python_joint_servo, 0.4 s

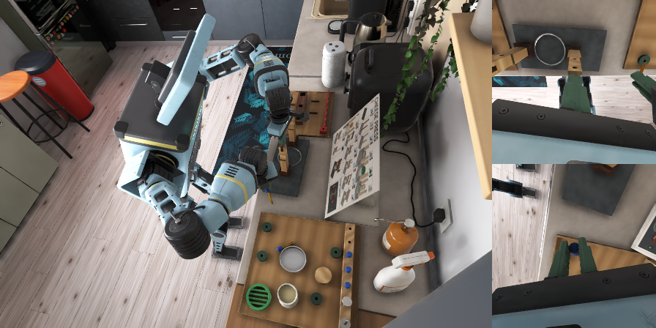R joints 141 48 -114 124 -75 72 -42, 409 -189 1052, 7 9 -99, 93 36 10, 16. L joints 133 5 -95 79 113 -91 -126, 467 -37 1136, 0 -1 -100, -34 -94 1, 0. Torso joints 458. Base. Camera 570 -752 2028, -21 55 -81, 98 12 -17
right.servo_j([2.457, 0.843, -1.994, 2.156, -1.316, 1.264, -0.731])
right.gripper.move(0.016)
left.servo_j([2.317, 0.085, -1.653, 1.381, 1.972, -1.595, -2.200])
left.gripper.move(0.000)
torso.move(0.458)
base.move(0.000, 0.000, 0.000)

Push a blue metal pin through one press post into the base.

right.servo_j([2.484, 0.649, -2.014, 2.288, -1.459, 1.265, -0.658])
right.gripper.move(0.000)
left.servo_j([2.323, 0.086, -1.650, 1.381, 1.973, -1.597, -2.198])
torso.move(0.457)
